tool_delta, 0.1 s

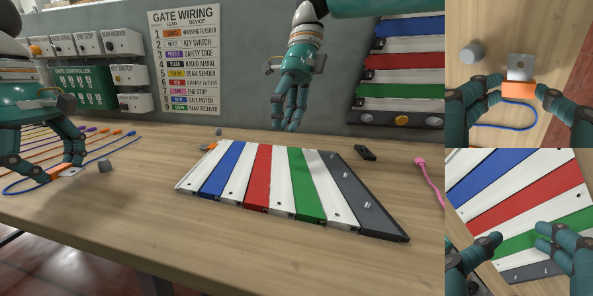R 131 90 335, -18 96 -19, 68 26 68, 38, tips 0 -28 146, 12 27 146, -12 27 146. L -310 153 257, 1 100 0, -10 0 -100, 35, tips 0 26 145, 12 -26 147, -12 -26 147. Base. Head 0 24. Camera 1056, 0 41 91, 100 0 0

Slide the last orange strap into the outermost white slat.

R500500500500500500499t500501499i500500500m500499500 L519504494500500469485t500492498i500508499m500506499 E499500
